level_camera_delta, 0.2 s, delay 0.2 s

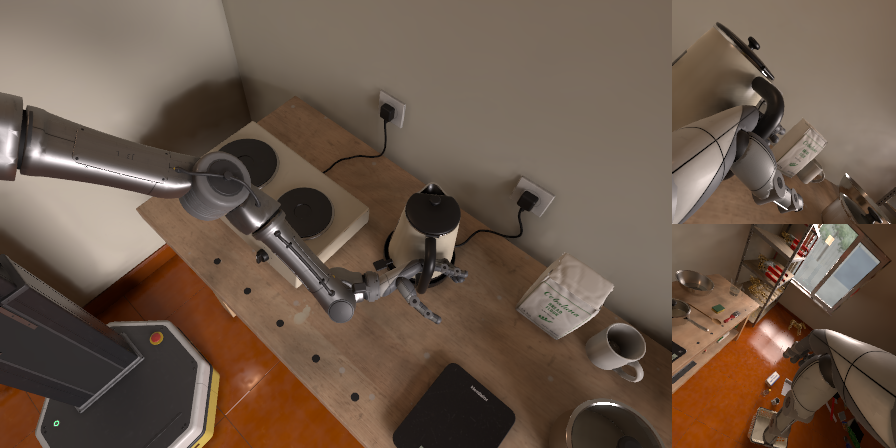R -223 309 -161, 0 100 0, 73 0 -69, 104, tips 9 -10 133, 25 112 135, 7 113 135, -11 113 131. L 223 852 340, 84 12 -54, -55 13 -83, 92, tips 10 1 134, 25 -111 135, 6 -104 135, -11 -105 131. Camera 1790, -1 85 52, 100 1 0

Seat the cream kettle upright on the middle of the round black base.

R500500500500500500500 L491497513491467507480t502487500i500499500m500512500r500511500
